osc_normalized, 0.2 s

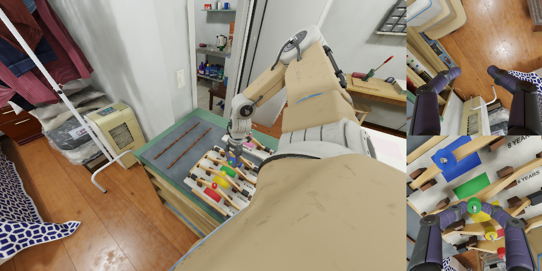R 234 -449 101, 0 1 -100, -91 41 1, 16, tips 0 -17 145, 0 16 146. L 375 249 228, -1 0 -100, 39 92 0, 41, tips 0 29 146, 0 -29 146. Base. Head -48 43. Camera 71 -63 649, 49 -55 -68, -75 -67 0

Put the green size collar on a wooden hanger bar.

[0.000, 0.000, 0.000, 0.000, 0.000, 0.000, 0.70, 0.000, -0.106, 0.038, 0.000, 0.153, 0.063, -0.001, 0.002, 0.000, 0.000, 0.000, 0.000, 0.35, 0.000, 0.000, 0.000, 0.000, 0.000, 0.000, 0.000, 0.000, 0.000, 0.000, 0.000]
